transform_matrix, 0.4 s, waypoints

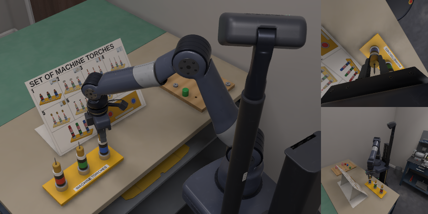R 412 337 124, 0 0 -100, -99 17 0, 24. Base. Camera -514 693 1147, 62 -40 -67, -54 -84 0
matrix: -0.170 -0.985 0.004 0.412 -0.985 0.170 0.003 0.337 -0.004 -0.003 -1.000 0.124; gripper: 0.024
base: 0.000 0.000 0.000

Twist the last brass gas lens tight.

matrix: -0.531 -0.847 0.004 0.412 -0.847 0.531 0.001 0.336 -0.003 -0.003 -1.000 0.124; gripper: 0.014
